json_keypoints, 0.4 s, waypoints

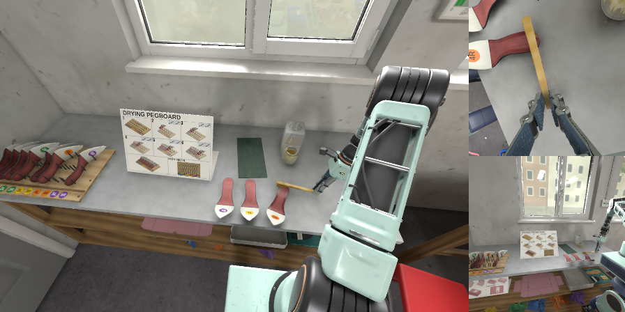R 465 -168 47, -15 29 -94, 95 -22 -22, 12. Base. Head 6 49. Camera -2 143 762, 66 7 -75, 10 -99 0
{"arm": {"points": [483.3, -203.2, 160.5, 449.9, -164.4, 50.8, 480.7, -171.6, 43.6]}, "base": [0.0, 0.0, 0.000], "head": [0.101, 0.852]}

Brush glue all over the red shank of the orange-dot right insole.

{"arm": {"points": [446.0, -205.3, 176.4, 421.3, -169.8, 63.5, 449.3, -176.3, 59.0]}, "head": [0.098, 0.850]}
